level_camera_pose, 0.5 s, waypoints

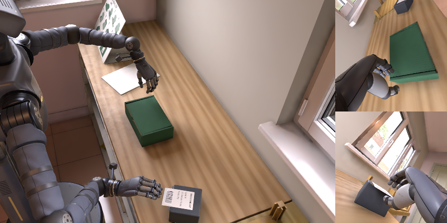R -5 1035 656, 87 47 -14, 46 -88 -7, 30, tips 15 25 125, 21 69 125, 4 70 125, -12 70 121, -27 72 109. L -75 998 1224, -1 100 1, -70 -1 71, 35, tips 15 -22 125, 21 -72 125, 4 -72 125, -12 -72 122, -28 -74 109. Base. Camera 1945, 3 69 73, 100 -4 0
R499759414587547486546412493030t500500500i500500500m500500500r500500500l500500500 L481749556499600501430499571035t500500500i500500500m500500500r500500500l500500500 B500500500

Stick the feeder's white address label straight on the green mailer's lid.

R506762413587547486547412492030l500501500 Li500501500
